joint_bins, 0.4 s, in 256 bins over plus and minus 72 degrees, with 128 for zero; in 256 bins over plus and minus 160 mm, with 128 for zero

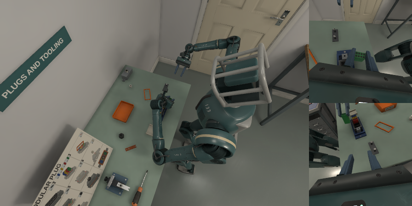R joints 79 97 -100 106 -35 63 -96, 341 -342 114, 13 80 -58, 99 -16 -1, 42. L joints 46 17 -55 107 -95 76 -40, 332 -97 120, -29 -72 -63, -93 37 0, 29. Torso joints 383. Base. Camera 257 521 1096, 15 -48 -86, -94 -33 2

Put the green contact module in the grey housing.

128 128 128 128 128 128 128 97 128 131 130 133 111 119 153 0 128 128 128 128
